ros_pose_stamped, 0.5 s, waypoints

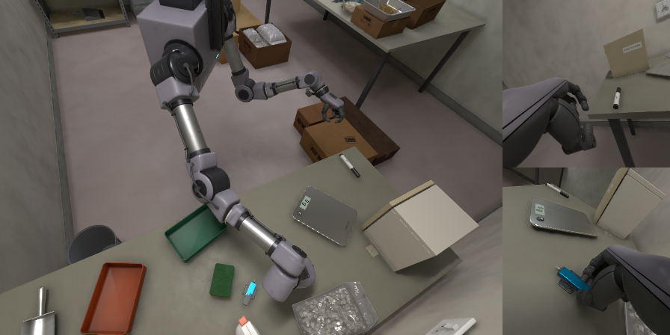R 534 -570 16, -7 12 -99, 85 52 0, 13, tips 16 32 124, 22 61 124, 5 58 125, -12 41 57, -27 39 52. L 623 102 87, 27 -41 -87, -87 27 -40, 11, tips 16 -28 109, 22 -65 110, 5 -43 75, -11 -40 66, -27 -38 60. Base. Camera 379 -795 871, -7 57 -82, 97 22 7
right_pose: {position: {x: 0.5345, y: -0.5698, z: 0.0162}, orientation: {x: -0.488, y: -0.870, z: -0.034, w: 0.060}}
right_gripper: {position: 0.0126}
right_thumb: {thumb_x: 0.0160, thumb_y: 0.0318, thumb_z: 0.1239}
right_index: {index_x: 0.0217, index_y: 0.0610, index_z: 0.1244}
right_middle: {middle_x: 0.0050, middle_y: 0.0578, middle_z: 0.1253}
right_ring: {ring_x: -0.0116, ring_y: 0.0412, ring_z: 0.0567}
right_little: {little_x: -0.0274, little_y: 0.0387, little_z: 0.0519}
left_pose: {position: {x: 0.6228, y: 0.1018, z: 0.0866}, orientation: {x: 0.546, y: -0.798, z: 0.255, w: 0.006}}
left_gripper: {position: 0.0112}
left_thumb: {thumb_x: 0.0155, thumb_y: -0.0278, thumb_z: 0.1087}
left_index: {index_x: 0.0225, index_y: -0.0645, index_z: 0.1098}
left_middle: {middle_x: 0.0050, middle_y: -0.0434, middle_z: 0.0747}
left_ring: {ring_x: -0.0113, ring_y: -0.0402, ring_z: 0.0656}
left_little: {little_x: -0.0270, little_y: -0.0375, little_z: 0.0599}
base: {forward: 0.0000, left: 0.0000, turn_left: 0.000}

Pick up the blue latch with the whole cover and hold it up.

right_pose: {position: {x: 0.5339, y: -0.5695, z: 0.0287}, orientation: {x: -0.489, y: -0.870, z: -0.032, w: 0.060}}
right_gripper: {position: 0.0000}
right_thumb: {thumb_x: 0.0172, thumb_y: 0.0573, thumb_z: 0.1137}
right_index: {index_x: 0.0207, index_y: 0.0498, index_z: 0.1209}
right_middle: {middle_x: 0.0050, middle_y: 0.0425, middle_z: 0.1176}
right_ring: {ring_x: -0.0115, ring_y: 0.0413, ring_z: 0.0565}
right_little: {little_x: -0.0272, little_y: 0.0388, little_z: 0.0516}
left_pose: {position: {x: 0.6225, y: 0.1020, z: 0.0865}, orientation: {x: 0.546, y: -0.798, z: 0.255, w: 0.006}}
left_thumb: {thumb_x: 0.0156, thumb_y: -0.0278, thumb_z: 0.1088}
left_index: {index_x: 0.0224, index_y: -0.0645, index_z: 0.1098}
left_middle: {middle_x: 0.0050, middle_y: -0.0427, middle_z: 0.0741}
left_ring: {ring_x: -0.0113, ring_y: -0.0402, ring_z: 0.0660}
left_little: {little_x: -0.0270, little_y: -0.0375, little_z: 0.0600}
base: {forward: -0.0001, left: -0.0001, turn_left: 0.000}
